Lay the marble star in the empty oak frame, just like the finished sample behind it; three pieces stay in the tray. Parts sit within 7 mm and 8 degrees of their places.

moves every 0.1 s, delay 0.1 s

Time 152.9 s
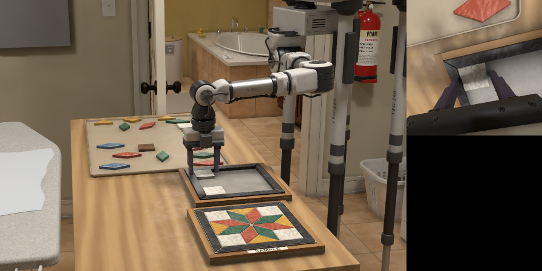C517 R501656672500600501598500522060e586594704

R500496502
R499491504
R498485513
R497482525
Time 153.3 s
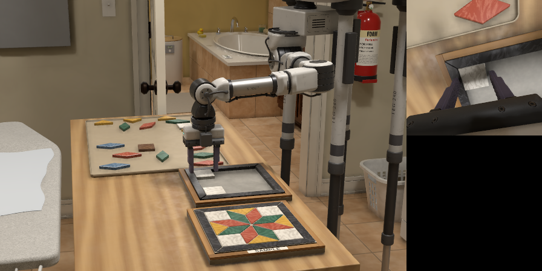C517 R501655673500600501598500522060e587593704

R495482538500500500505
R493484547
R492487553500499500500
R493490556
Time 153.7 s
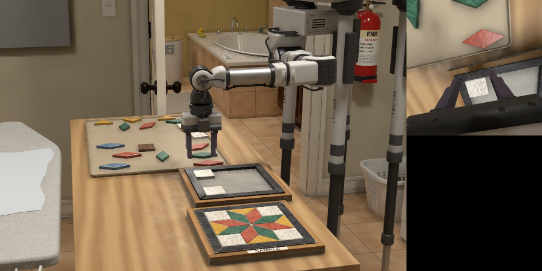C517 R499647690500600500598500522061e589588705

R492492557
R492493557
R492495557501499500500
R492496557
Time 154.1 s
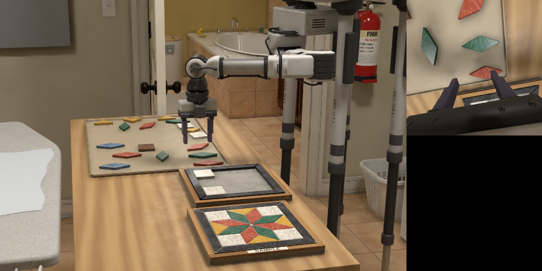C517 R496644713500600500597500523065e586584705

R492497557
R492498557
R492499557
R492499557
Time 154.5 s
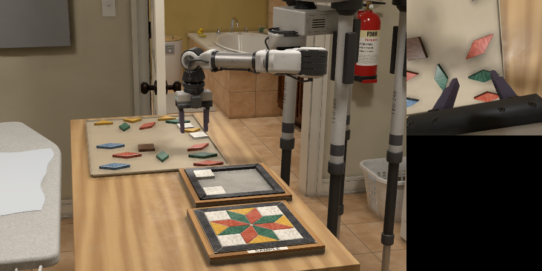C517 R493643736500600500597500524065e577582704

R492500557500499500500
R492501557
R493502557
R493503557
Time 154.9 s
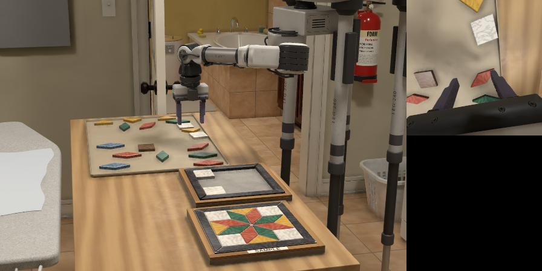C517 R490643759500600500597500525065e561579706

R492503557e450501511
R492504557501499501500e449501515
R492506556
R492509556500499500500
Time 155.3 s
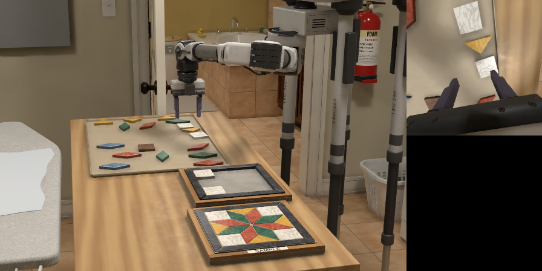C517 R487644779500600500597500525065e545579709

R493511552
R494513545
R496513532
R498511518
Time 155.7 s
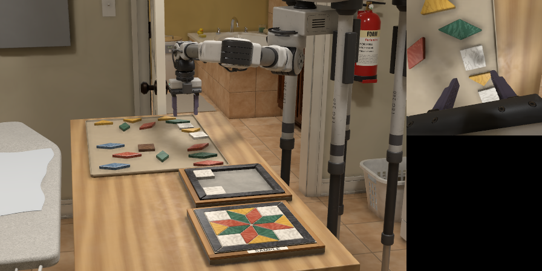C517 R484649802500600499597500526065e522579721

R499508508
hold
hold
hold
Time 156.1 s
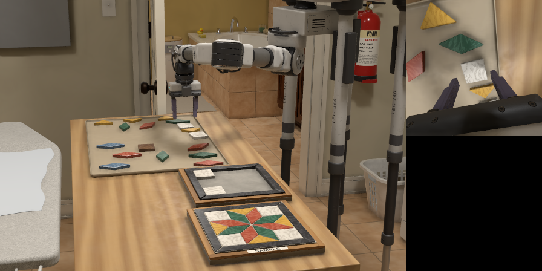C517 R483652805500600500597500526065e520580723

R500505500e499500498
R501511500e498502499
R501515500
R501517500501499500500
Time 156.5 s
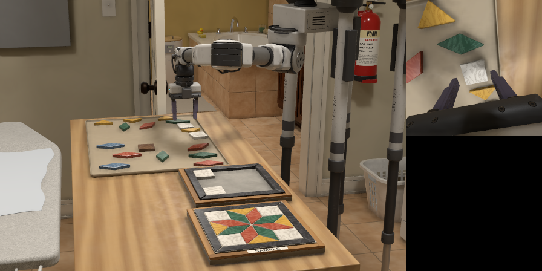C517 R484656805500600500597500526065e519581723

R500513500
R500510500
R500505500
hold
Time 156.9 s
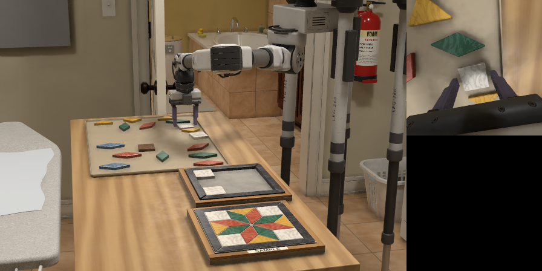C517 R484660805500600501596500527065e519584722

R500500500
R500500500500500500482
hold
hold
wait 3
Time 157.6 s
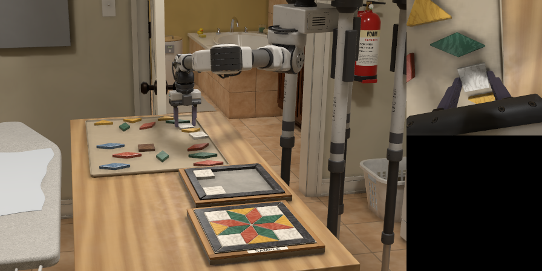C517 R484660805500600501596500527053e519584722

hold
R500500500500500500493
R500500500500500500504
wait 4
R501493497
R502487493
R506482483500496501500
R511480472500492500500
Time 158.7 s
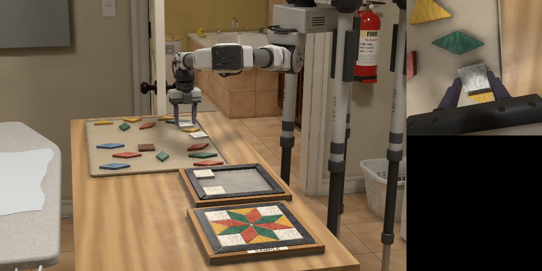C517 R484657803500600501596500527053e522581720

R515481459500488500500
R517483451500486500500
R519487447500485500500
R519490447499485499500
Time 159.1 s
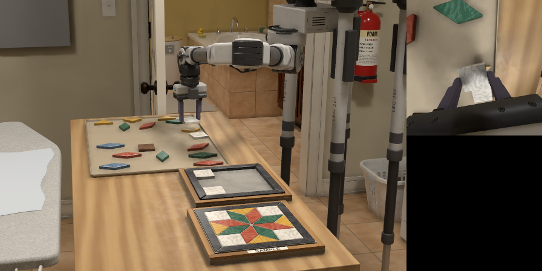C517 R490650786499600501590500543053e545577710

R519492447499485500500
R519493447500485500500
R520494446500485500500
R520495446500486500500
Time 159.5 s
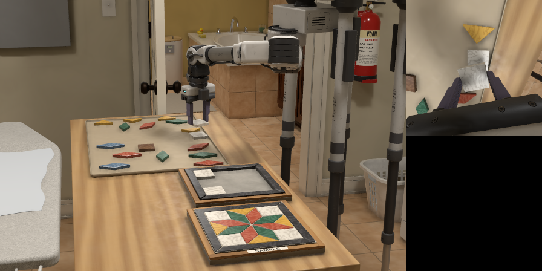C517 R497647767499600501581500559053e564575706

R520496446500486500500e556505502
R519497446500485500500e553506504
R519498446500485499500e545503507
R520498446499485499500
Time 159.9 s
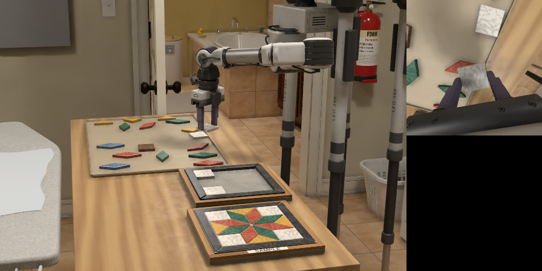C517 R505645746499600501567500574053e588577706

R520499446499486500500
R520499446500486500500
R520500446500485500500
R519500446500485500500
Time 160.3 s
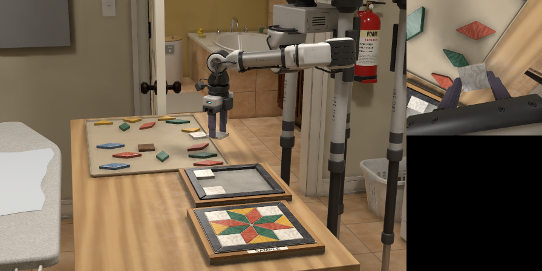C517 R513644724499600501551500586053e604577710

R519501446499485500500
R520501446500485500500
R520502446500485500500
R520502446500486500500
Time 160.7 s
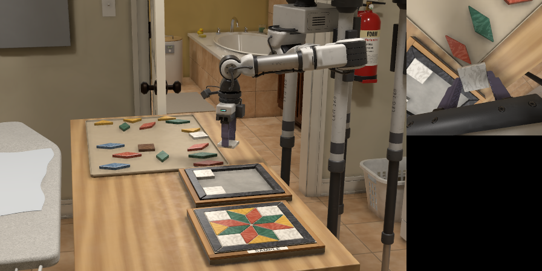C517 R522645699498600501528499596053e613579714

R519503446499486499500
R519504446499485499500
R519505446499485500500
R519505446500485500500
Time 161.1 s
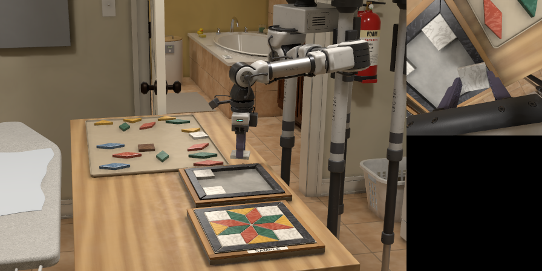C517 R530646677499600501508499600053e613581714

R520506447500486500500
R519508448499486500500
R517510454499487500500
R513511462499489500500
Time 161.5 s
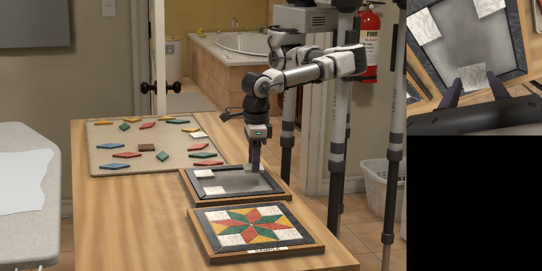C517 R538649656498600501488499599053e609584711

R508511475500493500500
R504509487500496500500
R501505495
R500501499499499500500
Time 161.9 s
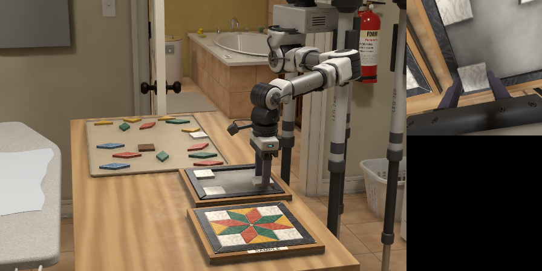C517 R541653647498600501479498598053e607587710

hold
hold
R500500500
R500501500
R501503501
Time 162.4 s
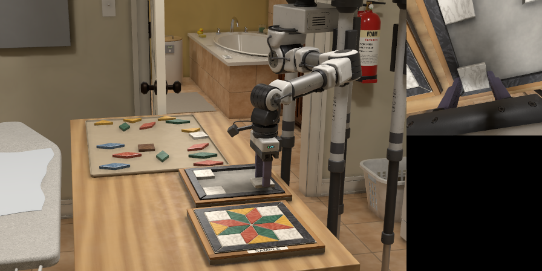C517 R541653646498600500478499598053e607587710

R501505501
R500507501
R500507500
R501505499
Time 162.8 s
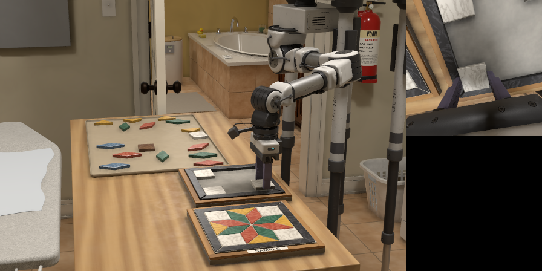C517 R541655647498600500478499598053e607588710

R502502499
hold
hold
hold
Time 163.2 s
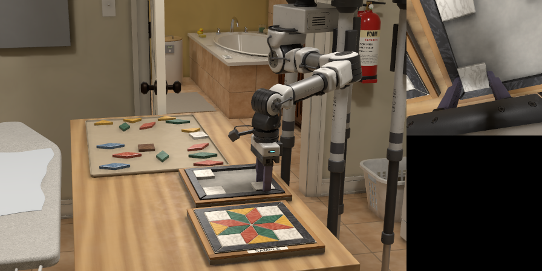C517 R542656646498600500478499598053e607588710

R500501500500500500510
R500501500500500500507
hold
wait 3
R500497501
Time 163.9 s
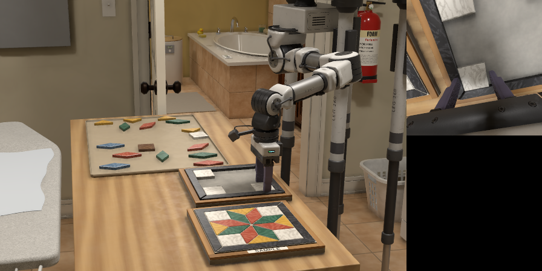C517 R542656647498600500478499598060e607588710

R499491504
R495485513500499500500
R491482525
R487482537500499500500
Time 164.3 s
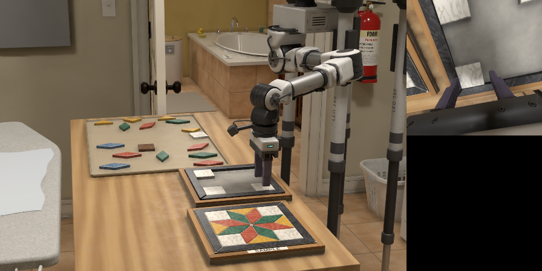C517 R540652652498600500477499597060e609585711

R483484547500499500500e514489508
R481487552500498500500
R480490555501498500500
R480492555501498500500
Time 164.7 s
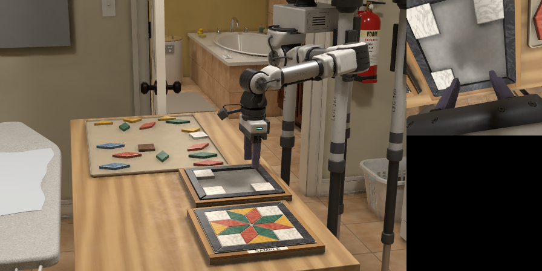C517 R533646672498600500475500597060e614580714

R480493555
R480495556501498500500
R480496556
R480497556501498500500
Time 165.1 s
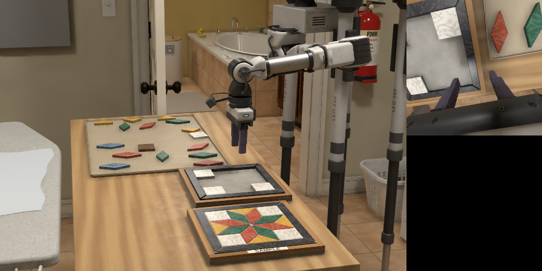C517 R525644694499600500473500596060e614576715

R480497556
R480498556500498500500
R480499555
R480500555500498500500
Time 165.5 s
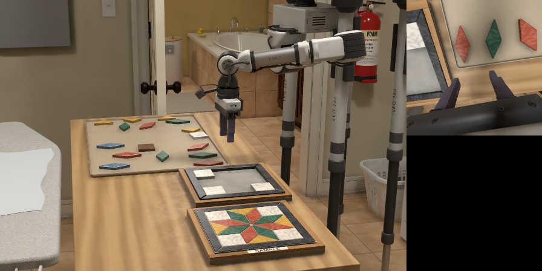C517 R517643717499600499471500596060e608572713

R480501556
R481502556501498500500
R481502556
R480503555501498500500
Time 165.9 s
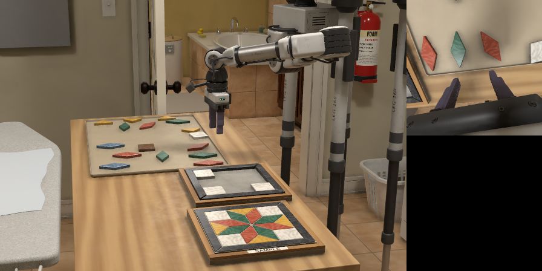C517 R509644739499600500468500595060e594569710

R480504555
R481506555500499499500e443499495
R481508555500498500500
R482511551501498500500
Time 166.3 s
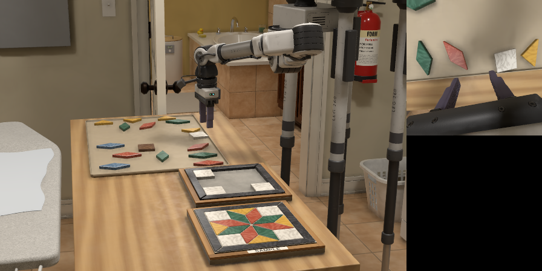C517 R501646762500600499466501594060e571567708

R484513544
R489513532500499500500
R494512518
R497508507
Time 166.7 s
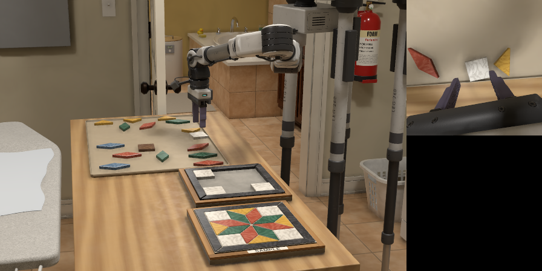C517 R497651775500600499465501594060e554568709

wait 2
R500500500
hold
R500501500
R500506500
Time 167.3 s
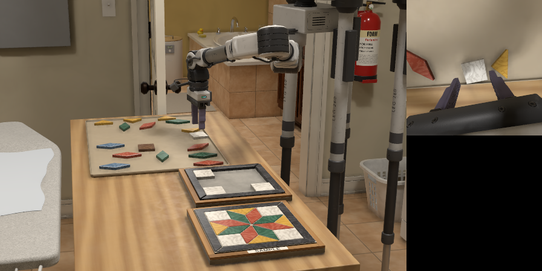C517 R496652776500600500465500594060e553569709

R500512500501500500500
R501515501
R501514501
R501512500500501500500
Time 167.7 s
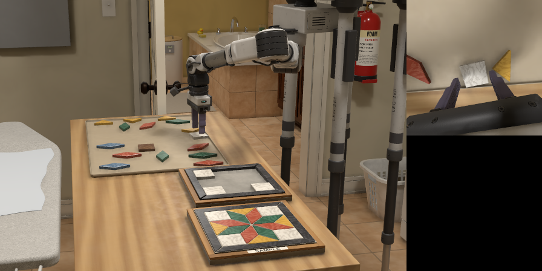C517 R497658776500600500465500594060e552572709

R500509500
R499505500
R499503500
R500501500
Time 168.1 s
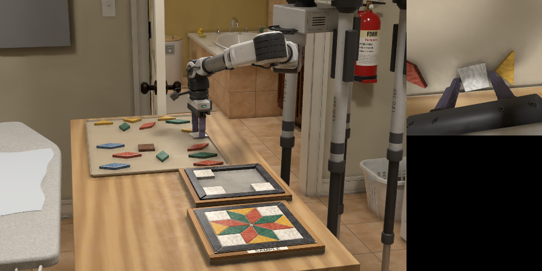C517 R496660776500600501465499594060e551573709

hold
R500500500500500500487
hold
R500500500
hold
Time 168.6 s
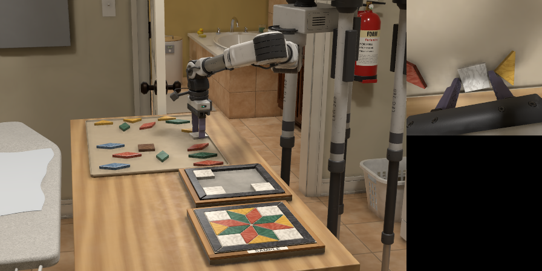C517 R496660776500600501465499594053e551573709

hold
R500500500500500500493
R500500500500500500504
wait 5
R500493498
R502486495
R505480486
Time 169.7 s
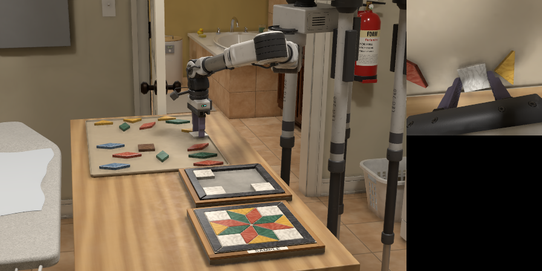C517 R497658775500600501465499594053e553572709

R509477475500501500500
R513478463
R516481455500502500500
R518485451500502500500
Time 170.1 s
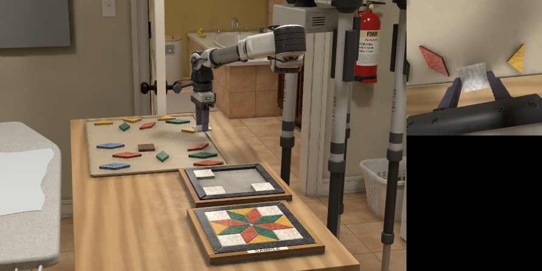C517 R501649762500600501467499594053e571567707

R518488449500502500500
R519492448
R519494448499502500500
R520496448499502500500e542506508
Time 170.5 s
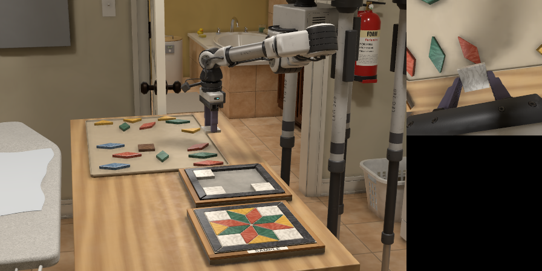C517 R509645741499600501469499595053e593568710

R520497449500502500500e537509508
R520499449500502500500e533510508
R520500449
R520501449499502499500
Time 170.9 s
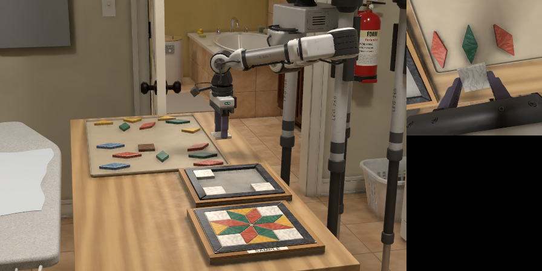C517 R517645720499600501472499596053e607571713

R521502449499502499500
R521504449500502500500
R521505449500502500500
R521507449
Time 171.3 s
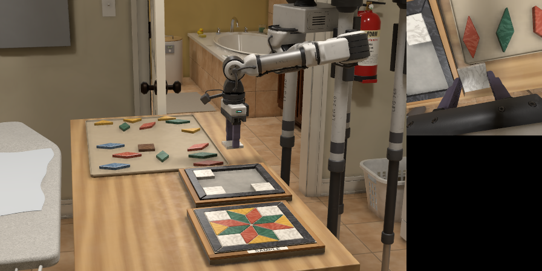C517 R526646700500600501475499597053e614574716

R521509451499502500500
R519512457
R515514465
R509513478500501500500
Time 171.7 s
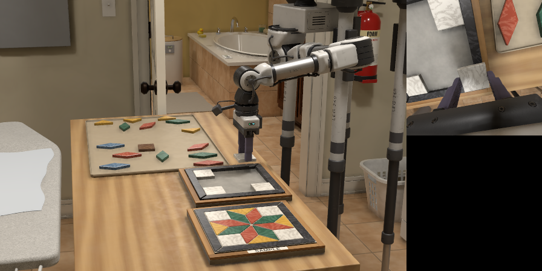C517 R532650684499600501477499597053e617578716

R504510489
R501505497
hold
hold
